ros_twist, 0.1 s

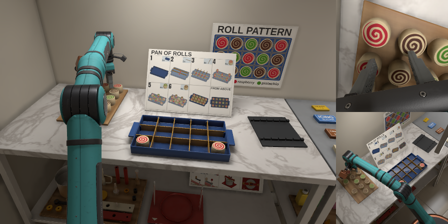R 965 162 78, 0 0 -100, -89 -45 0, 55. Base. Camera -149 -205 599, 85 4 -52, 6 -100 2

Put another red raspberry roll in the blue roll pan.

twist: {linear: {x: 0.102, y: 0.109, z: -0.006}, angular: {x: 0.00, y: 0.01, z: 0.26}}
gripper: {position: 0.055}
cmd_vel: {linear: {x: 0.000, y: 0.000}, angular: {z: 0.00}}
